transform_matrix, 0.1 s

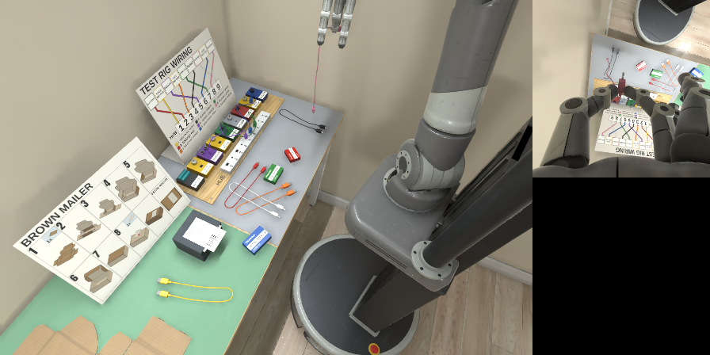R 498 -245 1286, -1 1 -100, -43 90 1, 8, tips 0 -17 176, 30 100 174, 0 14 178, -30 100 174. Base. Camera 64 595 1777, 37 -44 -82, -76 -65 0
matrix: -0.903 -0.430 -0.009 0.498 -0.430 0.903 0.007 -0.245 0.005 0.010 -1.000 1.286; gripper: 0.008; thumb: 0.000 -0.017 0.176; index: 0.030 0.100 0.174; middle: 0.000 0.014 0.178; ring: -0.030 0.100 0.174
base: 0.000 0.000 0.000

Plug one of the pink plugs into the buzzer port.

matrix: -0.924 -0.382 -0.003 0.496 -0.382 0.924 0.001 -0.294 0.003 0.002 -1.000 1.281; gripper: 0.000; thumb: 0.000 -0.012 0.174; index: 0.030 0.101 0.173; middle: 0.000 0.007 0.176
